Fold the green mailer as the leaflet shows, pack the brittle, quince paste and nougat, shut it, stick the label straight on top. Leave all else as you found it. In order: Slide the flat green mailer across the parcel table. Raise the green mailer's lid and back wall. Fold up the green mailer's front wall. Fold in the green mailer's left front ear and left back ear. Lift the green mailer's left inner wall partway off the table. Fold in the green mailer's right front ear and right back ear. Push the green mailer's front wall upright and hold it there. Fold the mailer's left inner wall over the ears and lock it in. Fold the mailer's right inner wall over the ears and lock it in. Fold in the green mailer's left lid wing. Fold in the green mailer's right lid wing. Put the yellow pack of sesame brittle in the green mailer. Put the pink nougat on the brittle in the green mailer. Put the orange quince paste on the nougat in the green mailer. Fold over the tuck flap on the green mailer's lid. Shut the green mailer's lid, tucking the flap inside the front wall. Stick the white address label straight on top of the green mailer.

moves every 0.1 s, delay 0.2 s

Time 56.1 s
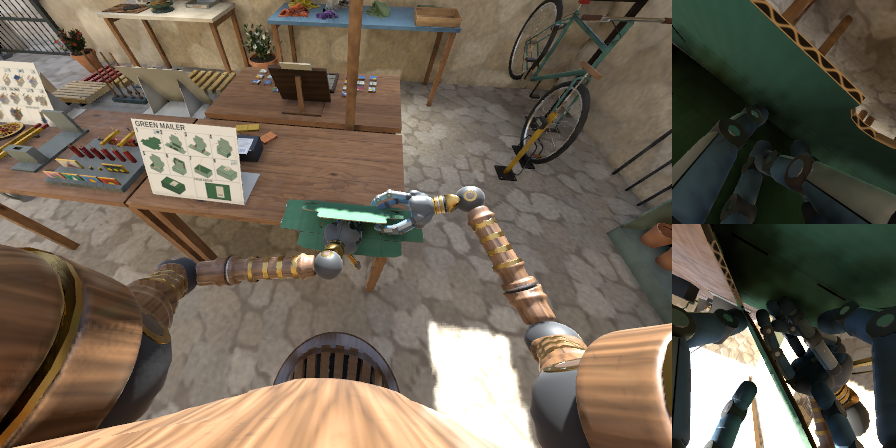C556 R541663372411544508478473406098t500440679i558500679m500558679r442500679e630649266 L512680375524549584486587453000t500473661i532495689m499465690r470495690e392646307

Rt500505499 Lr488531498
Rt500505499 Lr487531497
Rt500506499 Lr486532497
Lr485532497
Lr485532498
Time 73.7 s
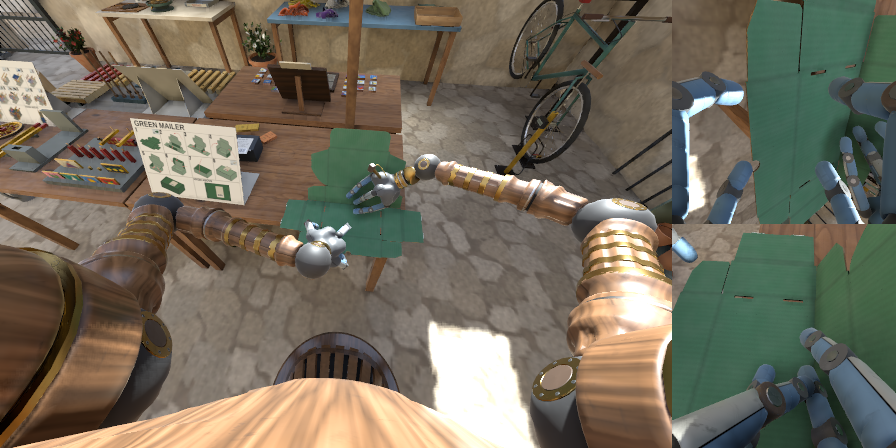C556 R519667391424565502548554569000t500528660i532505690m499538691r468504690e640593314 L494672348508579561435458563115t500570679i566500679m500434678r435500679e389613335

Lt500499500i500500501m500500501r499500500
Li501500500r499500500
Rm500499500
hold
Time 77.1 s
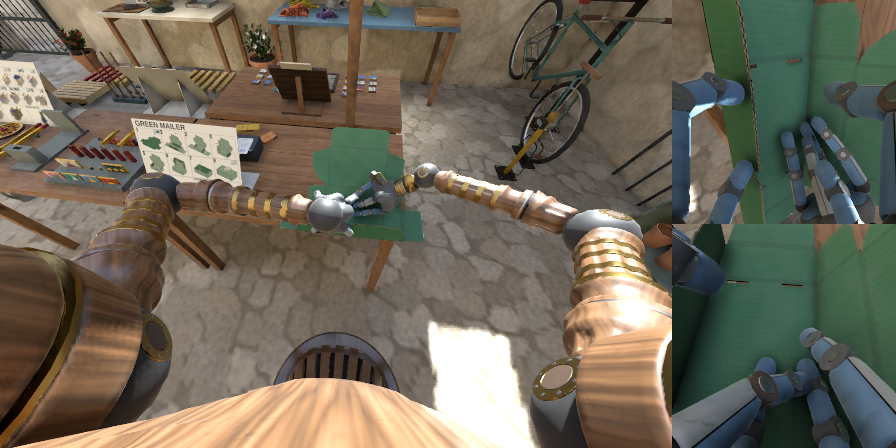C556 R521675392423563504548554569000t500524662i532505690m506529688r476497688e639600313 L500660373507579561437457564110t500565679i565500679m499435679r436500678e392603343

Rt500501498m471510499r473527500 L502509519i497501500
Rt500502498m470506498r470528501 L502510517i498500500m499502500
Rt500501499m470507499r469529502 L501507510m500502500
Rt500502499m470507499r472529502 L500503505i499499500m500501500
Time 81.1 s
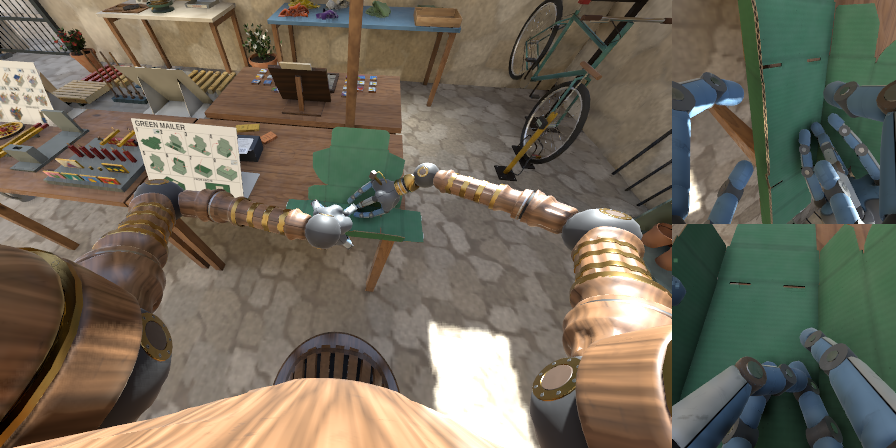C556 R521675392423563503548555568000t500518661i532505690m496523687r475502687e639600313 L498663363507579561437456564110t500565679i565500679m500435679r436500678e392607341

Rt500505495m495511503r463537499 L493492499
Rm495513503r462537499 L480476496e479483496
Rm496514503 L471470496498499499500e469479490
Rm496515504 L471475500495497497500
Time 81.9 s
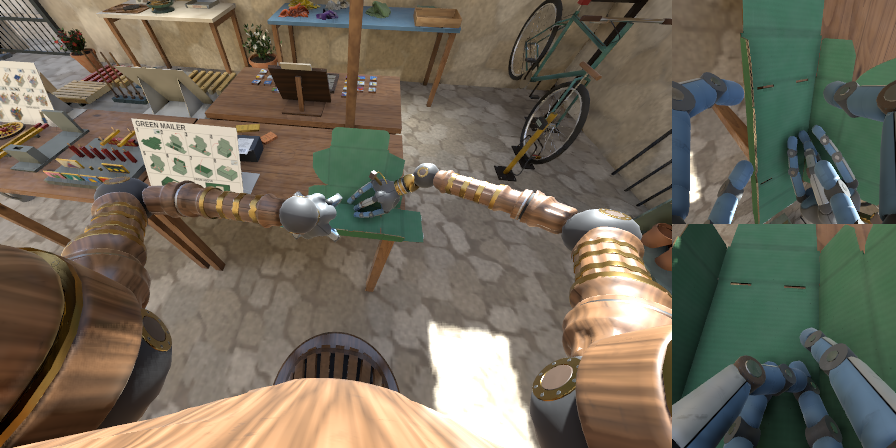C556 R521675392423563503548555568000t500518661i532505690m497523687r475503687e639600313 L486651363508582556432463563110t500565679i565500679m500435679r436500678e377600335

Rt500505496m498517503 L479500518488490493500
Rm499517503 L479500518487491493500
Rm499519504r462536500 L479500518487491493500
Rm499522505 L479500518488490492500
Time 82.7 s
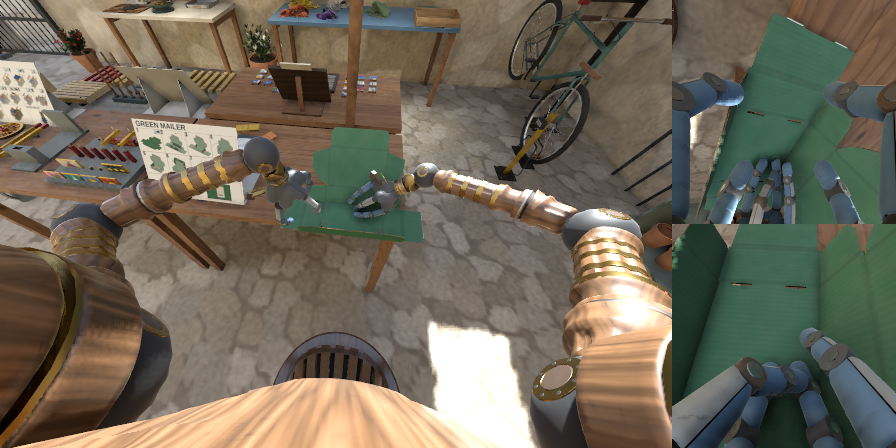C556 R521675391423563502547556568000t500518661i532505690m498525688r475504687e639600313 L467651377516595525411503546110t500565679i565500679m500435679r436500678e363604318

Rm500526504r460532499 L479501518488490493500
Rt500504497m500527504r458532499 L479501518488490493500
Rr457532499 L479500518488491493500e499500499
Rr456531499 L479501518487491493500e500499501
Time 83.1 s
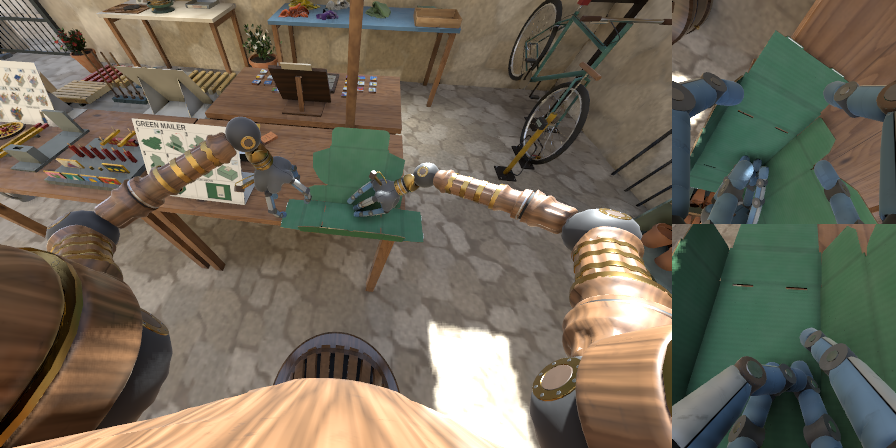C555 R521675391423563502547556568000t500518662i532505690m498526689r476506688e639600314 L458651384524597510407520530110t500565679i565500679m500435679r436500678e361606315

Rr455531499 L484501514490492495500
Rm500528504r454530499 L493501506496496498500
Rm500529504r453530499
Rm500530504r452530499
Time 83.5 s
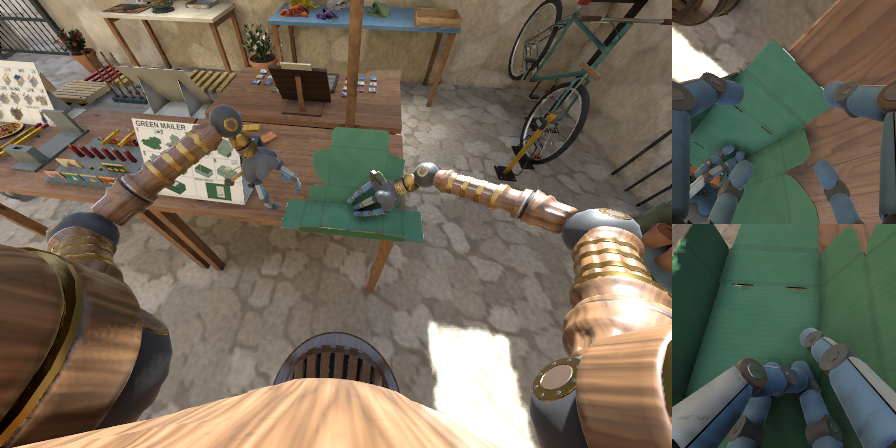C556 R521675391423563502547556568000t500519662i532505690m499526689r476506688e639600313 L449652391534594496407534512110t500565679i565500679m500435679r436500678e361606315

Rm499528503r450529499
Rm499529503r449528499
Rr451528499
Rm498530503r448527499 L502500501
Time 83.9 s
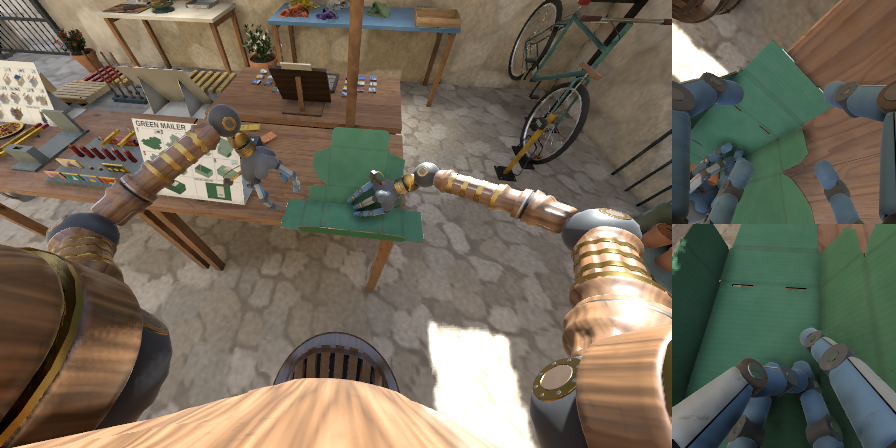C555 R521674391423563502547556568000t500519661i532505690m500528689r476506688e639600313 L449652391534594496407534511110t500565679i565500679m500435679r436500678e361607315

Rm498529502
Rr449527499
Rm497532502r449527499 L501500500
Rt500502500m496533503r449527499
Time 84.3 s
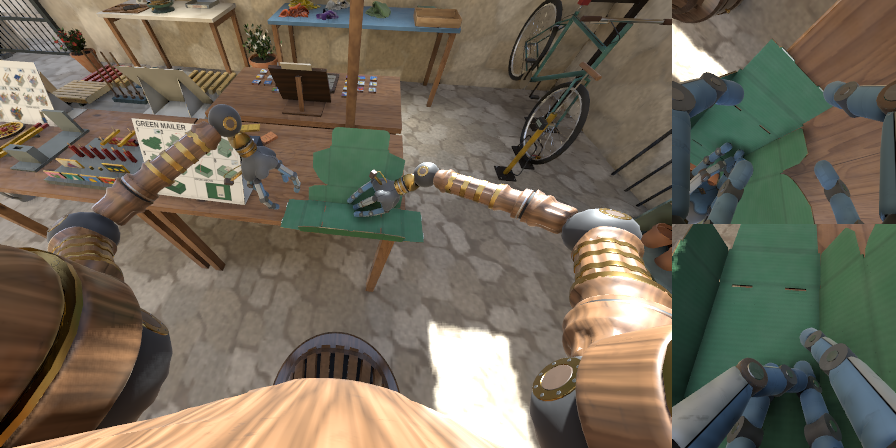C556 R521674392423563502547555569000t500519662i532505690m500529689r474505688e639600313 L449652391534594496407534512110t500565679i565500679m500435679r436500678e362607315

Rt500504500m494537504r447527499 Lr499500501
Rt500504500m493528504r446527499 Lt500511502i511500501m500489502r488500502
Rt500504499m493526504r448526499 Lt500534499i535500498m500464499r464500499
Rt500503499m493525504 Lt500557489i556500490m500441490r447500491
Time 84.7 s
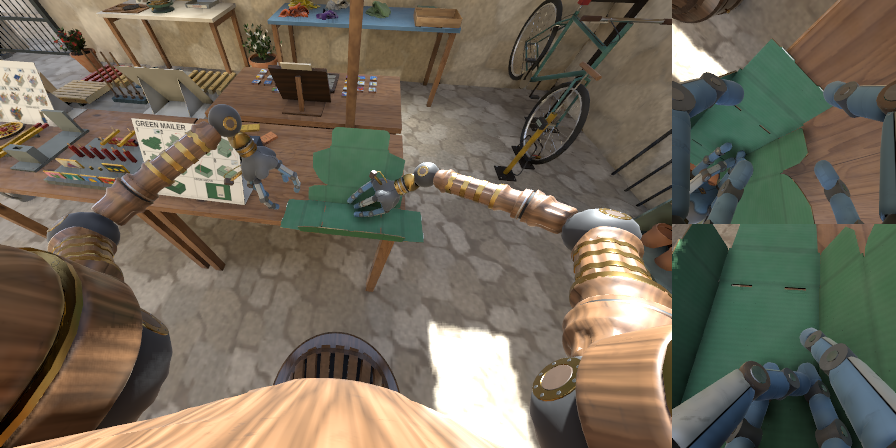C556 R521674392423563502547555569000t500523660i532505690m502533688r474505688e639600313 L449652391534594496407534512110t500565679i565500679m500435679r435500679e361607315

Rt500503499m492524504 Lt500557480i557500484m500439482r439500482
Rm491523504r449526499 Lt500540481i543500484m500457483r456500483
Rm491529504 Li524500488
Rm491528504r450526499 Li510500494m500493495
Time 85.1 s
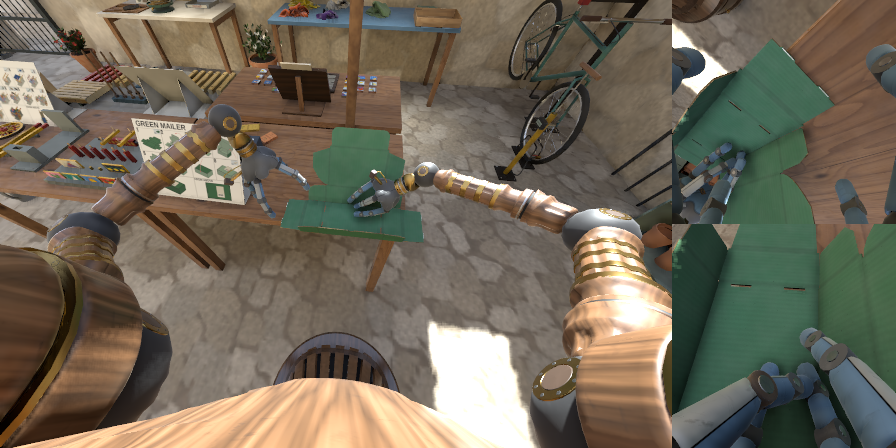C556 R521674392423563502547555569000t500527659i532505690m502533688r474504688e639600313 L449652391534594496407534512195t500618671i615500673m500383673r386500674e361607315

Rm490526504
Rt500501499m490524503r451525499 Lt500501497
Rt500500499 L502503500500500501500t500500499
L508519501501500508500
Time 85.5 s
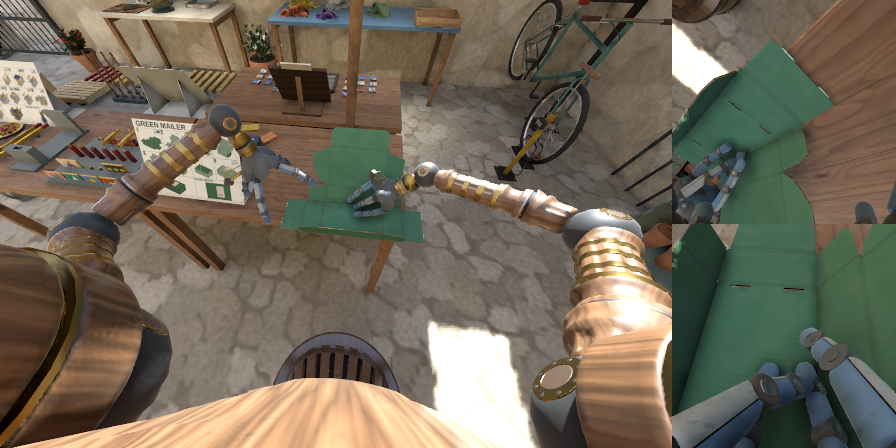C556 R521674392422563503547555569000t500526661i532505690m501532689r473504689e639600313 L449652391534594496407534512195t500637660i638500662m500362662r362500662e361607315

Rm489524503r453525500 L515536501502500515500t500499501i499500500r501500500
Rm489523503 L521541501502500516500e520498524
Rm488523503 L523538500502500514500t500497503i497500501m500503501r503500501
Rr451525500 L525531498502500511500t500498501i497500502m500505503r504500502
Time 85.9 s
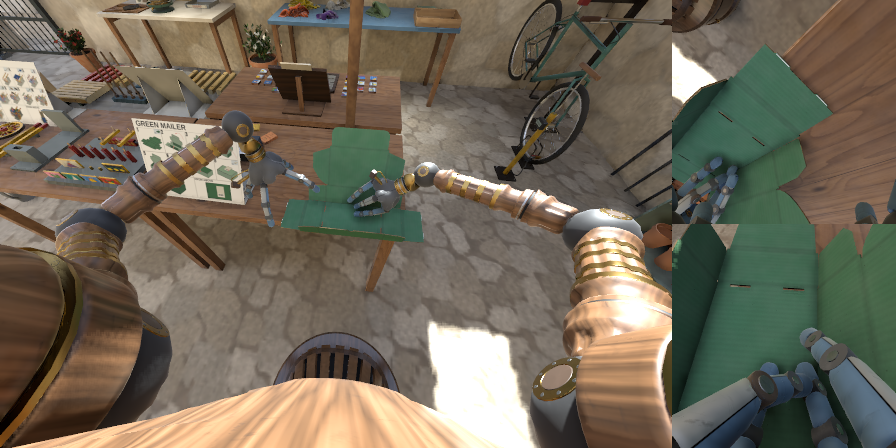C556 R521674392423563503547555569000t500525660i532505690m501532689r473504689e639600313 L452660392523597497404523512195t500637659i637500662m500363662r362500662e365607319

Rm487523503r453526500 L528525496501500507500t500498501m500502501r501500500
L528518496501500504500t500500499i498500501m500502501r501500500
Rr451526500 L526512497501500502500t500496503i491500505m500509505r508500505
Rt500500499m486523503r449525499 L519506497t500500501i499500500m500502501r502500501
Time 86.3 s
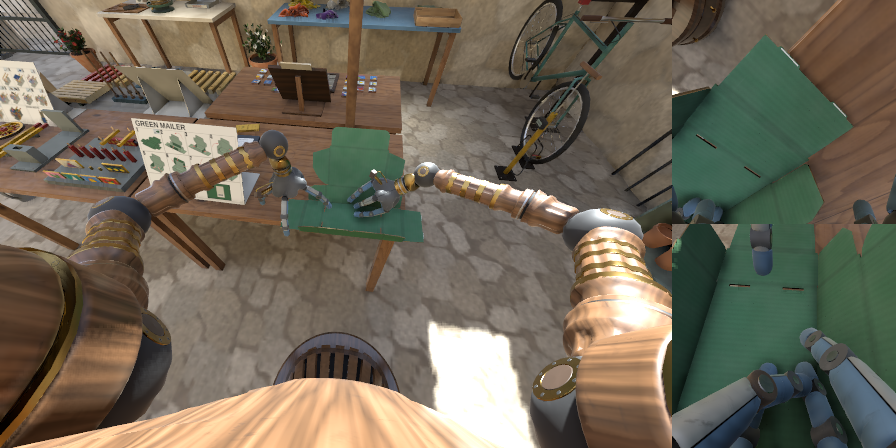C556 R521674392422563503547555569000t500525661i532505690m501531689r472503688e639599313 L462674391507600499401507512195t500634661i633500664m500366664r366500664e375608328

L512502498t500495505i496500502m500505502r505500502
Rr452526500 L506499499i496500503m500504503r503500501
Rm485524502r451526500 L503499500t500494506m500505504r506500504
Rt500501499m485525502 L501499500t500491507i494500504m500505504r505500504
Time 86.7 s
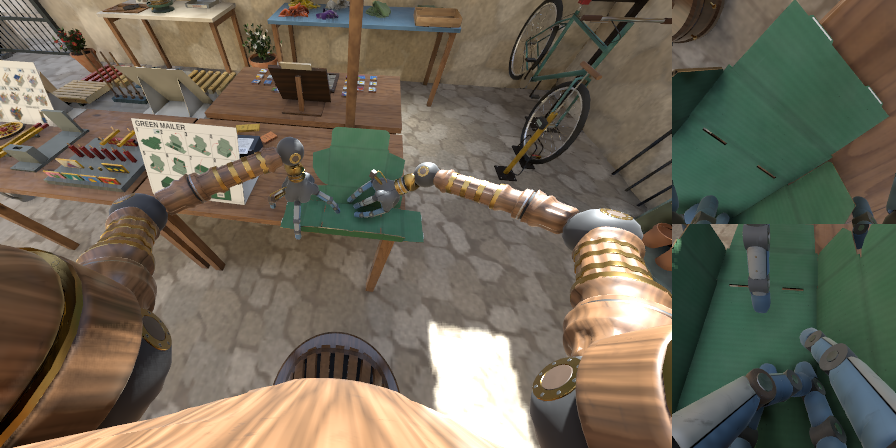C556 R521674392422563503547555569000t500524661i532505690m501530689r471503688e639599313 L470677390505600500401505512195t500632663i629500666m500371666r369500666e381610332

Rm485525502r452525500 L501499500t500494505i494500504m500506504r507500505
Rm485523502r450525499 L501498500t500496503i494500504m500507504r506500504
Rt500501499m484521502r448525499 Lt500495504m500506504r506500504
Rm484520502r447525499 L501499500t500491505i495500503m500505503r505500503
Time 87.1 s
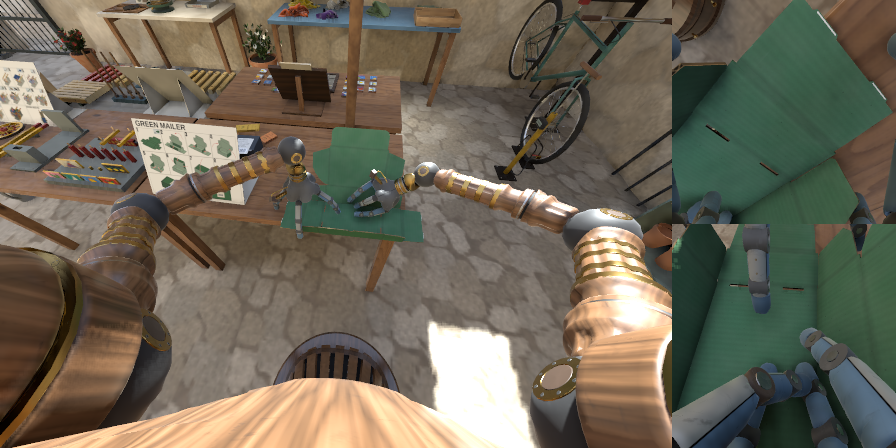C556 R521674392422563503547555569000t500524660i532505690m501532689r472504688e639599313 L471677390505600500401505512195t500623671i623500671m500377671r376500670e381610332

Rt500501499m484520502 L501499500t500494504i500501500m500504503r500501500
Rm484517502r445525498 Lt500497502i501500499m500505503r499500499
Rt500501499m484516502r447526499 Lt500496502i502500499m500507504
Rt500501500m484515502r450526500 Lt500492503
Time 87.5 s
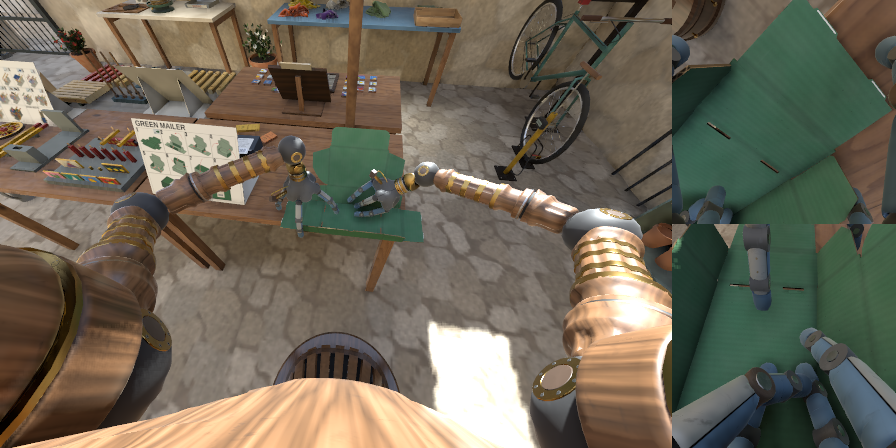C556 R521674392422563503547555569000t500525660i532505690m500532688r472503688e639600313 L472676390505600500401505512195t500616675i618500674m500383675r380500673e381610332

Rm484514502r449526500 Lt500490503m500507502
Rt500501500m484512502r451526500 Lt500492502r499500500
Rm484510502r453527500 Lm500506501
Rt500501499m483509501r454527500 L500500500500500499500m500505500
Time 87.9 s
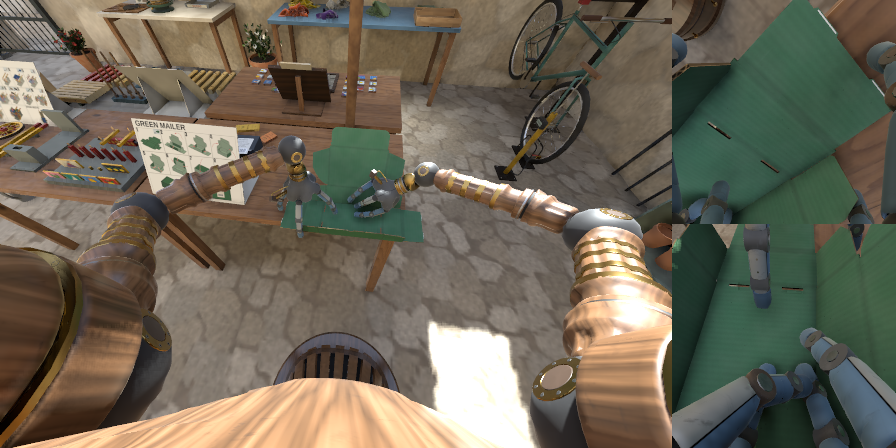C556 R521674392422563503547555569000t500525660i532505690m500532688r471503688e639599313 L472676390505600500401505512195t500609678i620500673m500390678r379500672e381610332

Rm483509501r455527500 Lm500505500
Rm483507501r456528500 L500500499t500499500m500505500
Rr457528500 Lt500498500m500505500e500497502
Rm483505500 Lt500497500m500505500
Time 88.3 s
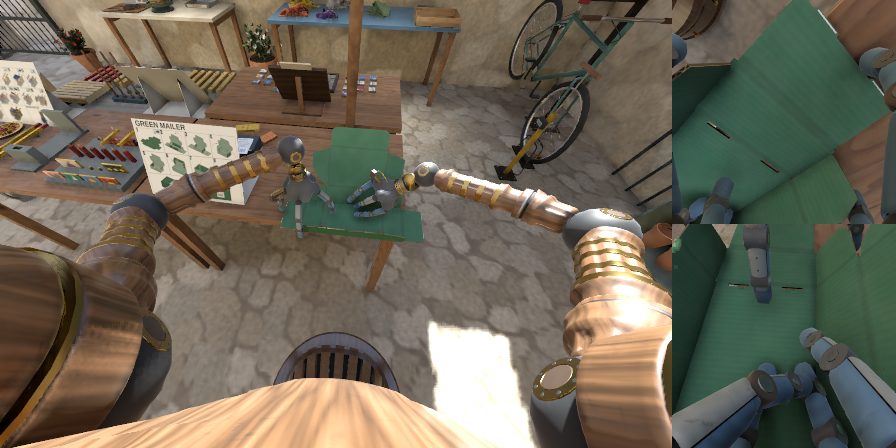C556 R521674392422563503547555569000t500525660i532505690m500531688r471502688e639599313 L472676390506600500401506512187t500604679i621500673m500397679r378500672e381610332

Rt500501499m483505501r458529500 Lm500507500
Rm483504500r459529500 Lt500495500m500504500
Rt500501499r460529500 Lt500494500m500506500
Rt500501499m483508501r461530500 L500500500499500499500
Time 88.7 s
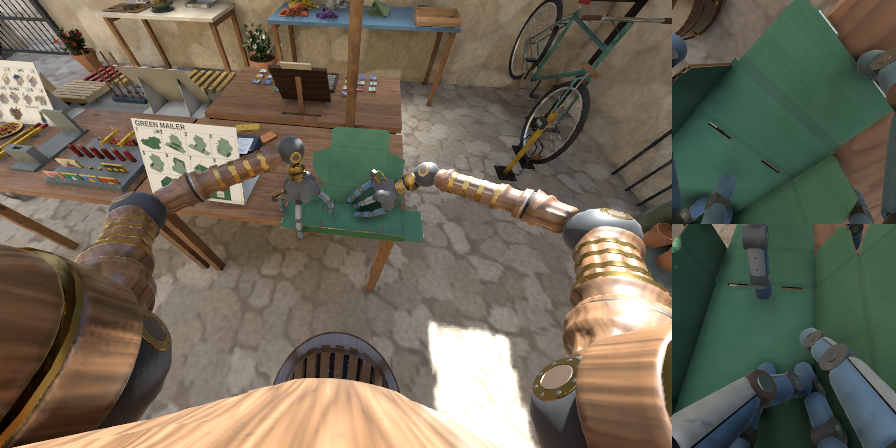C556 R521674392423563503548555569000t500525661i532505690m500530688r471502688e639599313 L472676389506600500401506512178t500601679i620500673m500404679r378500672e380609332

Rm482507501 Lt500496500m500507500
Rm482507500
Rt500501498m482510499 L501500499t500497500m500507500
Rt500501499r462530501
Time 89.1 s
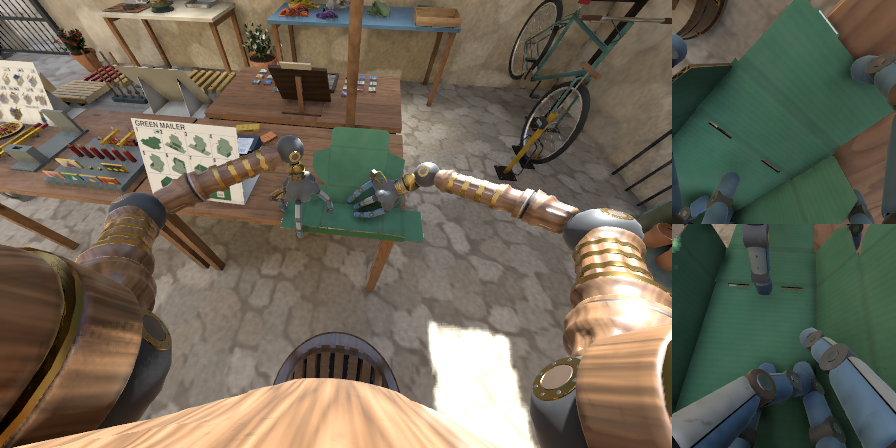C556 R521674392423563504548555569000t500523662i532505690m500529689r471502688e639599313 L472676389507600499401507512165t500595679i620500673m500410679r378500672e380609332

Rt500500499m482511500r463531501 L501500499500500499500m500507500
Rm483514502r464531501 Lt500499500
Rt500500499m484514502r465531501 Lt500499500m500507500
Rm484512502r460531500 Lt500498500
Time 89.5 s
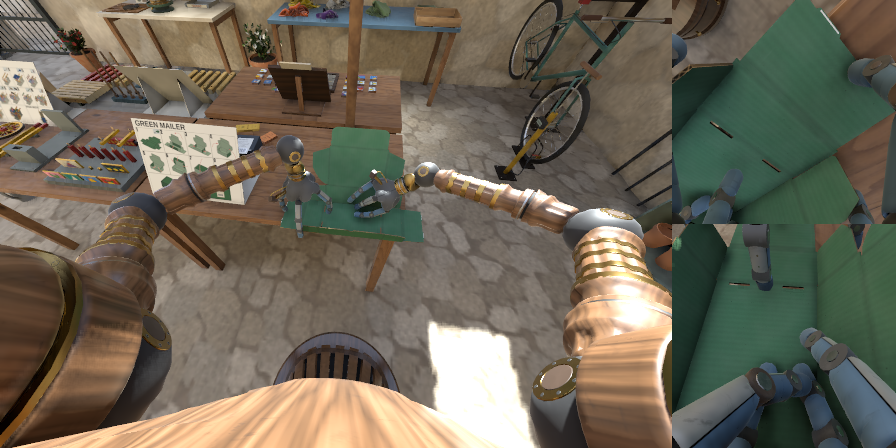C556 R521674392423563503547555569000t500524660i532505690m498529687r473502688e639599313 L472676389508600499401508512155t500592679i620500673m500417679r378500672e380610332

Rt500501499m485510502r459531500 L501500500m500507500
Rt500501500m485509501r458531500 L501500500500500499500
Rm485507501 L502500500t500499500m500507500
Rt500502499m486505501r457532499
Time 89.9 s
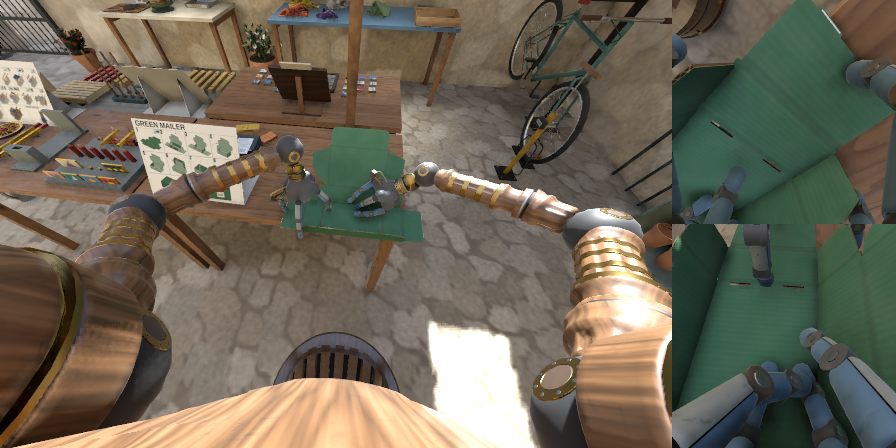C556 R521674392423563503547555569000t500524660i532505690m498529687r474503688e639599313 L472676389508600499401508512147t500590679i620500673m500423679r378500672e380610332

Rt500501499 L502500499500500499500t500499499m500507500
Rm486503500r458532500 L502500499t500498499
Rt500501499m487501500r461533500 L502499500t500495500m500507500
Rm487500499r462533500 L502499500500501499500t500490500
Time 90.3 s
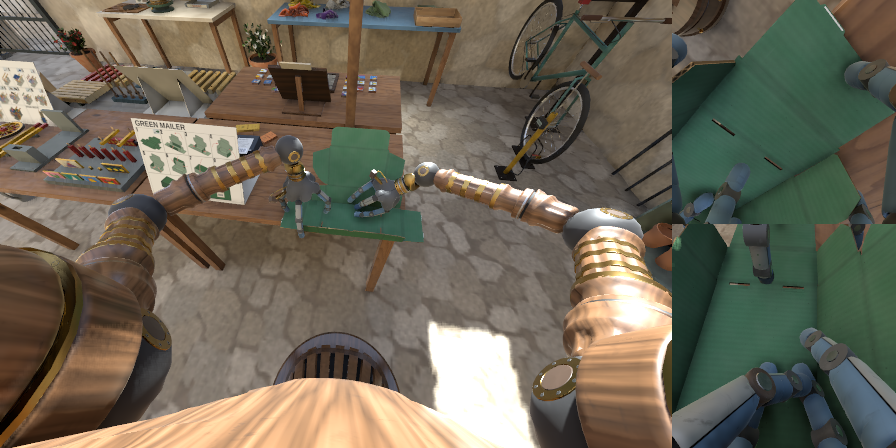C556 R521674392423563503548555569000t500524661i532505690m497528687r473502688e639599313 L472676389510600499401510512139t500589679i620500673m500430679r378500672e380610331

Rm488499499r462533500 L502500499t500486500m500507500
Rm488498499r461533500 L502500499500500499500t500486500
Rm488498499r460533500 L502500500t500489500m500505500
Rt500501499m489497499r458533499 L502500500500500499500t500489500m500505500
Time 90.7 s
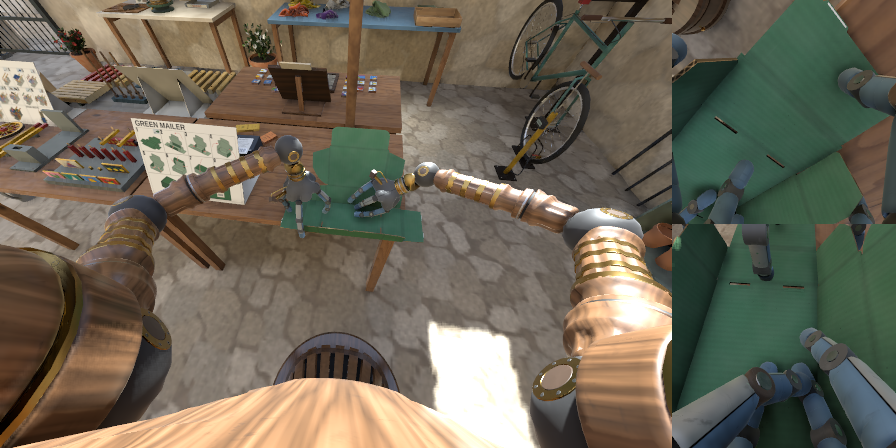C556 R521674392423563503548555569000t500524661i532505690m497527687r474502688e639599313 L473676389511599499401511512122t500579679i620500673m500437679r378500672e380611331

Rm489495498r455534499 Lt500488500
Rm489494497 Lt500488500
Rt500501499m490494497r455534499 Lt500498499i491500504m500507498r510499504
Rm491493497 Lt500493498i478500508m500518495r523499508
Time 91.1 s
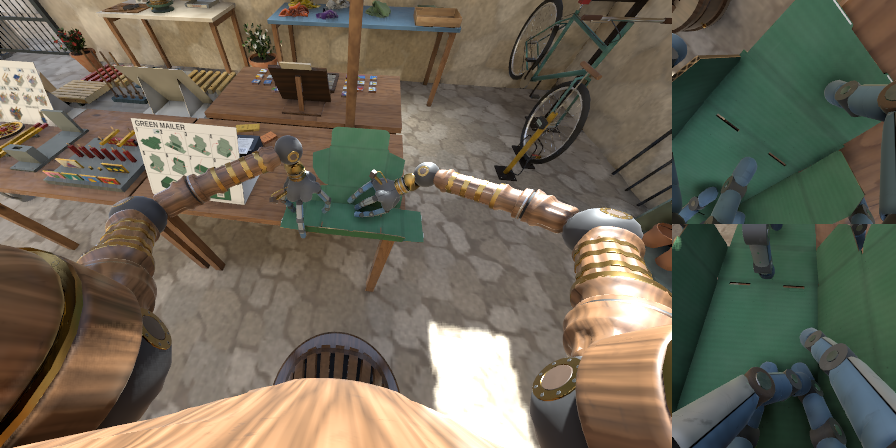C556 R521675392423563502548555569000t500523661i532505690m497527687r474502687e639599313 L474675389512599499401512512102t500564679i620500673m500443679r378501672e380611330

Rr455534499 Lt500487496i465500510m500529491r535499511
Rr453535498 Lt500483495i466500508m500527490r535499509
Rm492492497r451535498 Lt500482495i467500506m500523492r533500507
Rm493492497r450535498 L500501500t500486497i478500502m500515497r524500503
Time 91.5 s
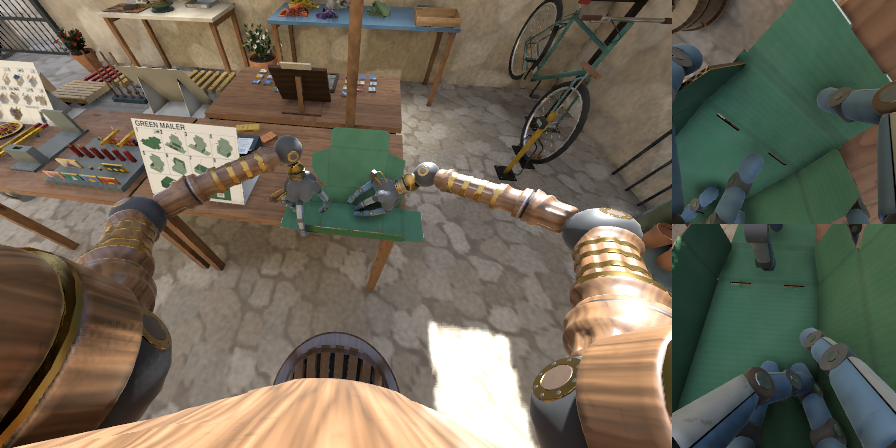C556 R521675392423564502547555568000t500523661i532505690m497526686r475502688e639599313 L474675389512599499401512512076t500554677i603500679m500458675r394500678e380611330

Rt500500499r449535498 Lt500490499i483500501r518500502
Rt500500498m494492497r452535498 L499501501500500501500t500498502i498500499m500500504r503500500
Rr449535498 Lt500529506i488500494m500455510r512500494
Rm495492497r448536498 L499500501t500533506i490500493m500454510r509500493
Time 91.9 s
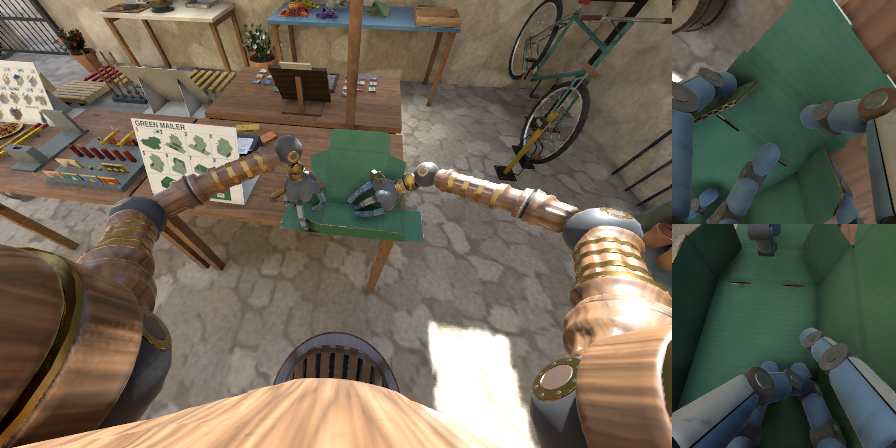C556 R521675392423564502548555568000t500523661i532505690m497526686r475502688e639599313 L474675389512599499401512512033t500534672i574500684m500481668r426500684e380611331

Rt500502498r446536498 Lt500522504i483500492m500465506r515500492
Rt500502499m496492498 L499499501500500501500t500511501i494500495m500481501r505500495
Rt500502498 Lt500501500i495500497m500494500r505499497
Rm497492498 L500500501t500507500i504500499m500491500r495499499
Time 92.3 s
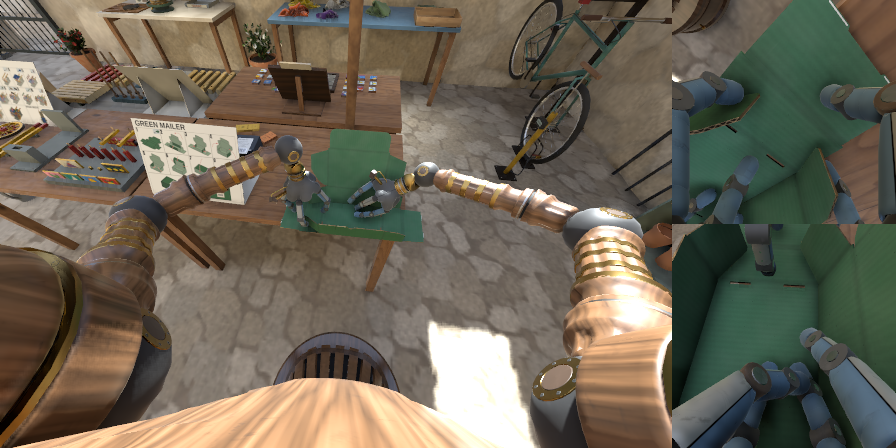C556 R521675391423564502548555568000t500522661i532505690m497525686r475502687e639599313 L473676389511599499401511512102t500563679i564500678m500442679r436500678e380611331

Lt500501500i502499501m500498500r498499501
Rt500502498m498493497 L500500501t500506500i508499502m500494500r491499502
Rr447536498 L500500501500500501500t500501500i505499502m500499500r495499502
Lt500506500i510499502m500493500r489499502
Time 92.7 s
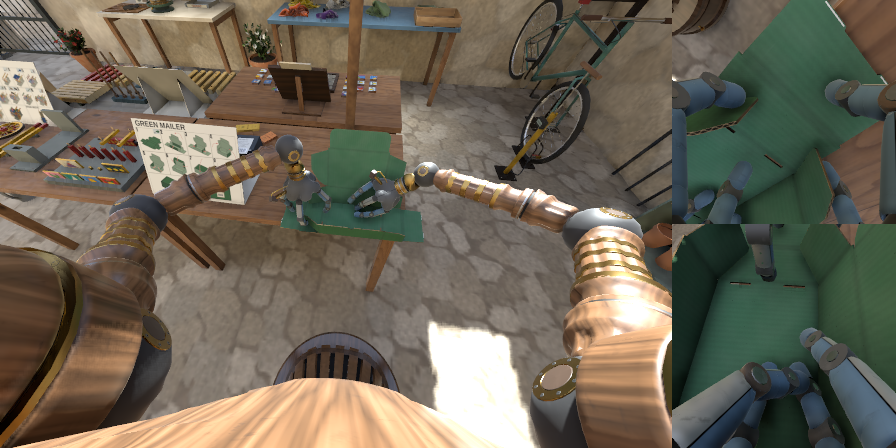C556 R521675391423564502548555568000t500521661i532505690m497525687r474502687e639599313 L473676390510599499401510512115t500568679i564500675m500433679r436500676e380610331

Rt500502498m500499500r448536498 L500500500t500501500i505499501m500498500r495499501
Rm501509503 L499500500t500506500i510499501m500493500r490499501
Rm502512503 L499500501500500501500t500502500i505499501m500498500r495499501
Rt500502498m502512503r449536499 L499500501t500507500i510499500m500493500r494500500
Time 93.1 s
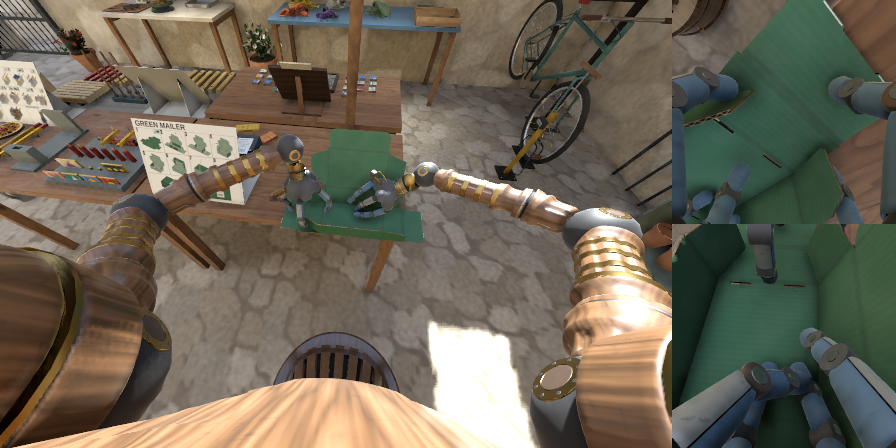C556 R521675391423564502547556568000t500521661i532505690m497525686r474502687e639599313 L473676390510600499401510512123t500572679i573500678m500429679r426500678e381610332

Rm501512503r450536499 L499501501t500503500i505499500m500497500r501501500
Rm501512504r451536499 Lt500508500i509500500m500492500r497501500
Rt500501498m500513504r452536499 L499500501501500501500t500503500i502500500m500497500r500501500
Rm500512503 Lt500508500i503500500m500492500r494500500
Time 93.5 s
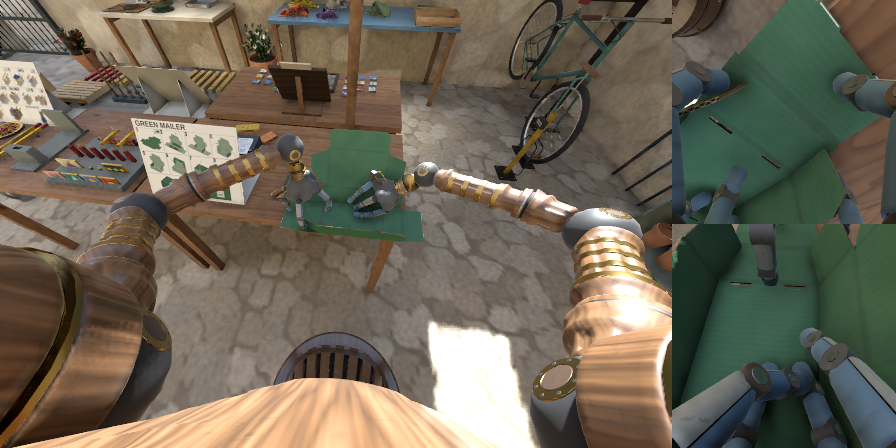C556 R521675391423564502547555568000t500522660i532505690m499527687r474503687e639599313 L472676390509600499401509512134t500577679i583500679m500423679r420499679e381610332

Lt500502500i497500500m500497500r498500500
Rt500502498m500513503 L499501501t500507500i502501500m500492500r493500500
Lt500501500i498501500m500499500r499500500
Rr450536498 L499500501500500501500t500506500i504501500m500494500r494500500
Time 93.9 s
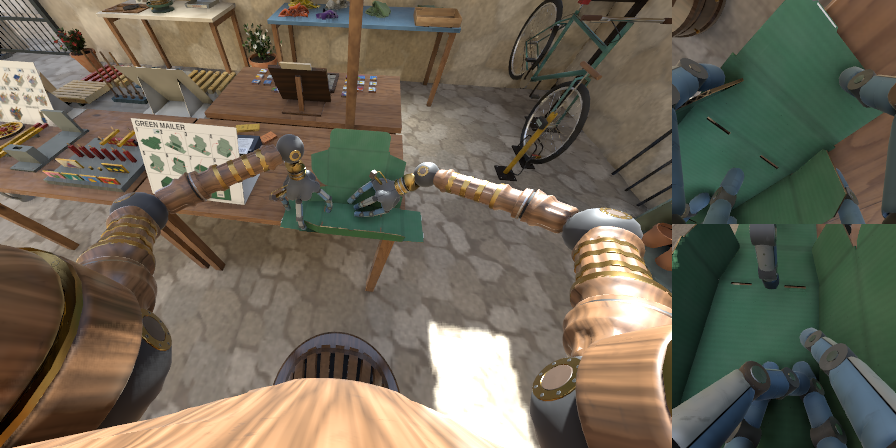C556 R521675391423564502547555568000t500522660i532505690m500528688r475503688e639599313 L472676391508600500401508512147t500584679i586499679m500417679r417500679e381610332

Rt500502499m498513504 Lt500500499i500500501m500499500r499500500
Rr449535498 Lt500506500i506500500m500494500r493500500
Rm498514503r447535497 L499501501t500501500i500499500m500499500r499500500
Rt500502498m498515503r448535498 L499501501500500501500t500506500i505500500m500494500r494500500
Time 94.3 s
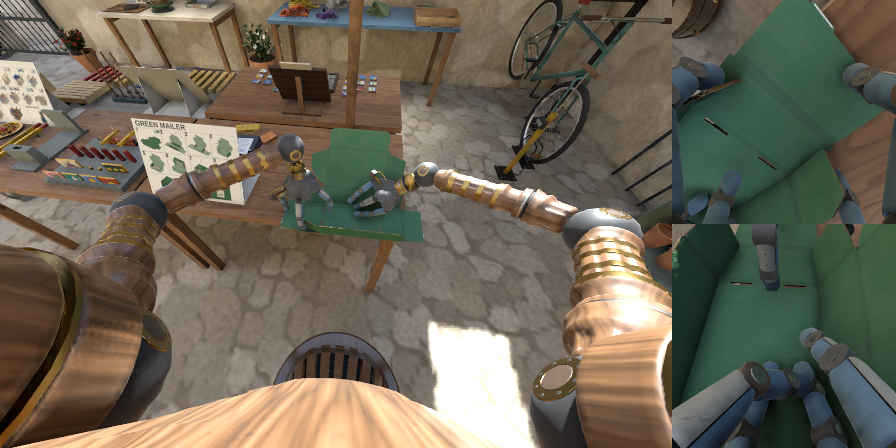C556 R521675391423564502547556568000t500522660i532505690m501528688r475503688e639599313 L472676391507600500401507512155t500588679i588500679m500413679r413500679e381609333

Rm497515503r447535497 L499500501t500501500i501500500m500499500r499500500
Rm497515503r446535497 Lt500506500i506500500m500494500r494500500
Rm496516503r445535497 L499500501t500502500i501500500m500499500r499500500
Rm496517503r444535497 L499501501500500501500t500505500i506500500m500494500r494500500
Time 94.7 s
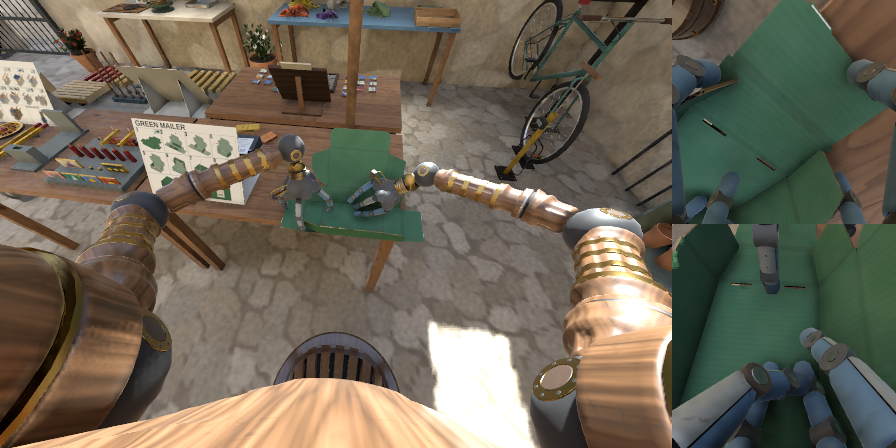C556 R521674391423563502547555568000t500522660i532505690m501528689r475504688e639599313 L471676391506600500401506512164t500592679i592500679m500409679r409500679e381609333

Rt500501499r444534497 Lt500502500i501500500m500499500r499500500
Rt500501498m496516503r445534497 Lt500505500i506500500m500494500r493500500
Rm496515503 Lt500503500i501500500m500499500r499500500
Rt500501499 Lt500505500i506500500m500493500r493500500
